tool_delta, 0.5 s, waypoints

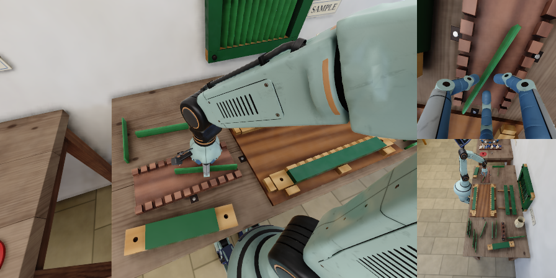R -10 475 236, 0 100 0, -8 0 100, 31, tips 0 -24 146, 21 12 147, -20 12 146. Base. Head -20 54. Camera 520, 0 81 58, 100 0 0

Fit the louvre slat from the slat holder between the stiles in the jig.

R500500519500500500501t500500500i500500500m500500500 B500500500
